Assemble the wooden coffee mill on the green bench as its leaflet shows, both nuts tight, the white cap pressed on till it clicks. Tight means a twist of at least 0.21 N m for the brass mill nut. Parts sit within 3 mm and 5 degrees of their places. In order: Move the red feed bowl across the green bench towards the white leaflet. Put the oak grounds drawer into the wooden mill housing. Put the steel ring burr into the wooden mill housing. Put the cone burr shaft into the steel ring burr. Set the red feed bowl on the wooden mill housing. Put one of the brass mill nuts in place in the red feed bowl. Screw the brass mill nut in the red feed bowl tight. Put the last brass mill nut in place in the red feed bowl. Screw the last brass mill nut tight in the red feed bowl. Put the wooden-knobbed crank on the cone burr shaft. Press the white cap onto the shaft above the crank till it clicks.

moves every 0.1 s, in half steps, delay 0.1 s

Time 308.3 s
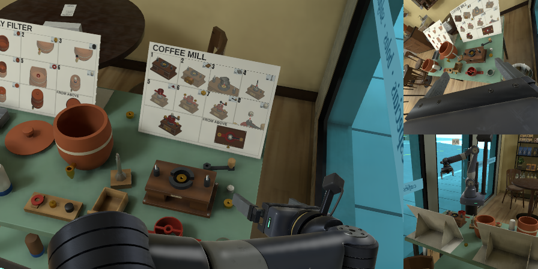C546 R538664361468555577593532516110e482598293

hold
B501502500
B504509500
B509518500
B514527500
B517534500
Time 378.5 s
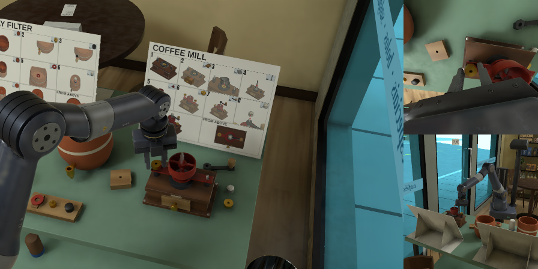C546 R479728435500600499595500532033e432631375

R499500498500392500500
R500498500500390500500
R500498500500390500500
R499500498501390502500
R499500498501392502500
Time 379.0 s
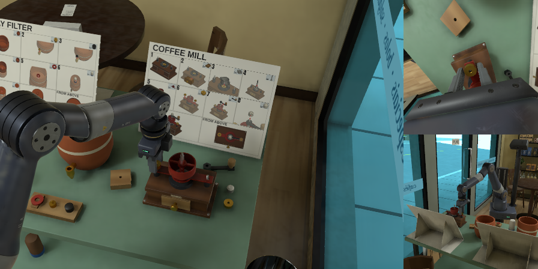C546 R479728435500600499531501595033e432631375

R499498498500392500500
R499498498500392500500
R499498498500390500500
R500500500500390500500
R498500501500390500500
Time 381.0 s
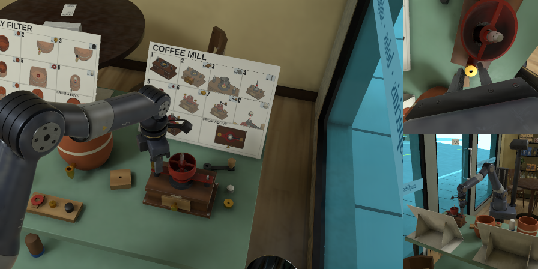C546 R479728435500600499539499408033e432631375

R500500500500500500482
hold
hold
R497498499
hold
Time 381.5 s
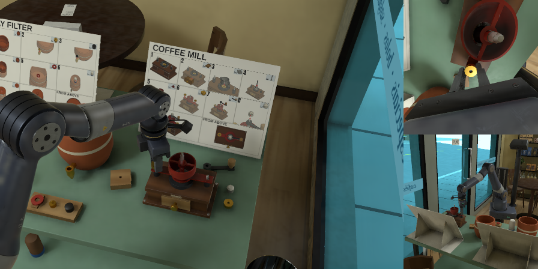C546 R480728435500600499539499408027e432631376

hold
R497498499500528500500
R497498499500560500500
R497498499502584499500
R497498499502602499500
R497498499500610500500
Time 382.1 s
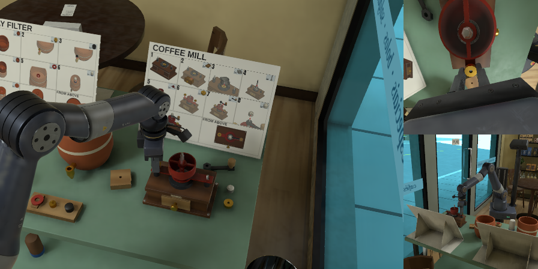C546 R480728434501600499491499400027e432630375

R498498501501610502500
R498498501500610500500
R498498501500612500500
R498498501500612500500
R498498501502610499500
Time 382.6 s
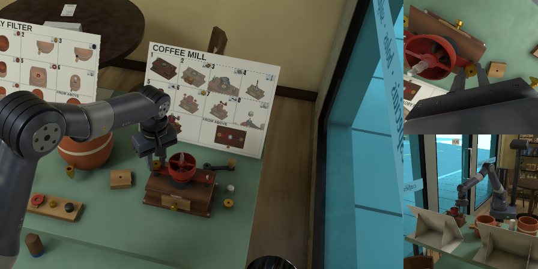C546 R479728434500600498410499457027e432631376

R498498501502610499500
R498498501500612500500
R500498500500610500500
R500498500502608499500
R500498500502610499500
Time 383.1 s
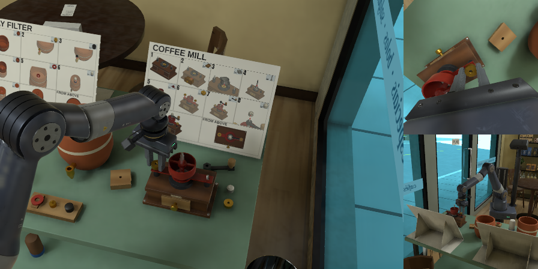C546 R479728434499600499417500556027e433631376

R500498500500608500500
R500498500500610500500
R500498500499610498500
R500498500499610498500
R500498500500608500500
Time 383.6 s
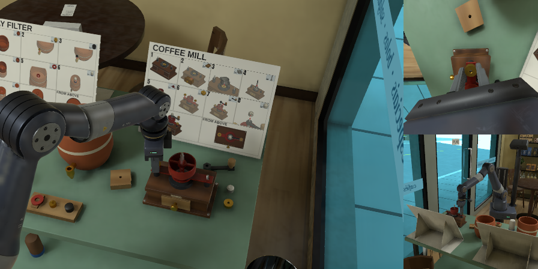C546 R479728435500600499507501600027e433631375

R500498500500608500500
R500498500499608498500
R500498500499608498500
R499498498500608500500
R499498498500610500500
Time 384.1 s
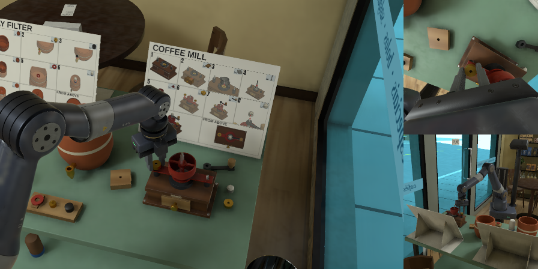C546 R479728435500600499589501545027e432631376

R499498498500606500500
R499498498500590500500
R499498498500570500515
R499498498500538500506
hold
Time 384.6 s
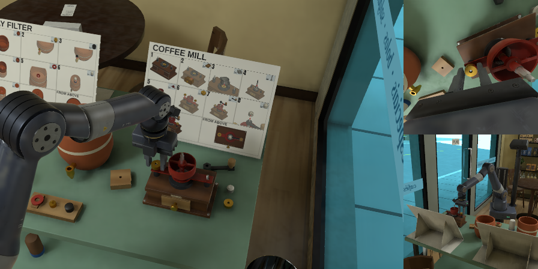C546 R479728435500600499594500466034e433631375

R499500498500502500500
R499500498500496500500
R500500500500472500500
R500498500500444500500
R497498499500418500500
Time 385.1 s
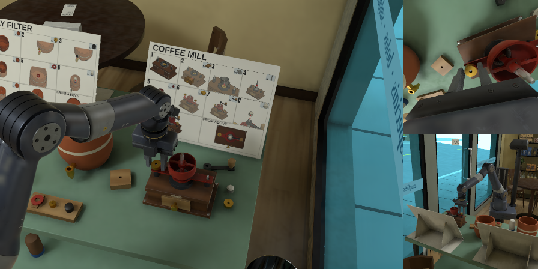C546 R479728435500600499597500478033e433631375

R497498499500400500500
R499500498502394499500
R499500498502392499500
R499498498500390500500
R500498500500392500500
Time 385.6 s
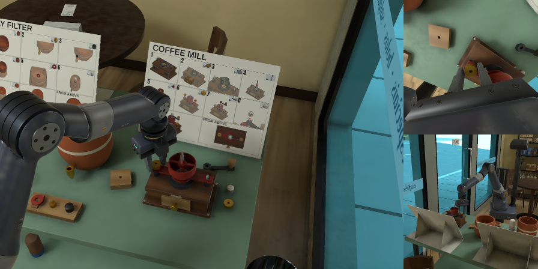C546 R479728434500600500574500567033e432630375

R500498500500390500500
R499498498500390500500
R499500498500392500500
R499500498500390500500
R500500500500392500500
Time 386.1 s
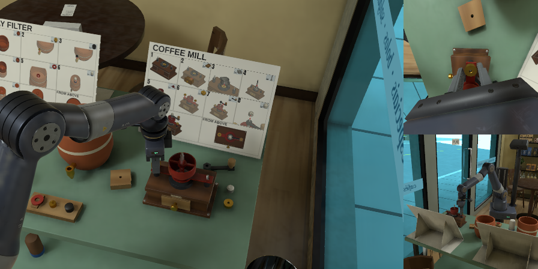C546 R479728435500600499480501598033e432630375

R500498500500392500500
R499498498500390500500
R499498498500390500500
R499500498500392500500
R499500498500390500500
